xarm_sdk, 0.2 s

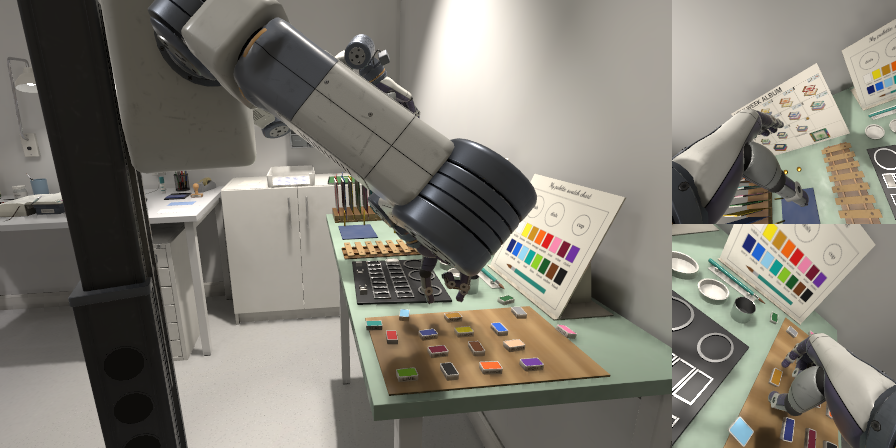R 456 -150 52, 0 0 -100, 96 -27 0, 26, tips 15 18 125, 15 75 126, 6 43 74, -10 40 66, -22 39 59. L 569 258 348, 0 0 -100, -100 0 0, 96, tips 15 12 123, 21 -106 124, 4 -106 125, -13 -107 122, -28 -104 102. Base. Camera 36 -726 398, 32 91 -28, 94 -34 -3
right.set_servo_cartesian([455.7, -149.7, 52.2, 179.9, -0.1, 74.3])
right.set_gripper_position(228)
right.move_thumb(14.8, 18.4, 124.5)
right.move_index(14.7, 75.1, 125.7)
right.move_middle(6.3, 43.3, 74.2)
right.move_ring(-10.1, 40.1, 66.1)
right.move_little(-21.5, 39.1, 59.2)
left.set_servo_cartesian([569.2, 257.8, 348.3, 180.0, -0.1, -90.0])
left.set_gripper_position(850)
left.move_thumb(15.0, 12.0, 123.1)
left.move_index(21.1, -105.6, 124.2)
left.move_middle(4.0, -106.2, 125.3)
left.move_ring(-12.6, -106.9, 121.5)
left.move_little(-28.2, -104.4, 102.2)
base.move(0.0, 0.0, 0.0)

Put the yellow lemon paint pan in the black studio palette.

right.set_servo_cartesian([453.3, -195.3, 46.6, 179.9, -0.1, 74.7])
right.move_thumb(14.9, 18.5, 124.5)
right.move_index(14.9, 75.3, 125.6)
right.move_middle(6.3, 43.1, 73.5)
right.move_ring(-10.1, 39.8, 65.3)
right.move_little(-21.4, 39.3, 58.7)
left.set_servo_cartesian([569.2, 257.8, 348.3, 180.0, 0.0, -90.0])
base.move(-0.1, 0.0, 0.0)
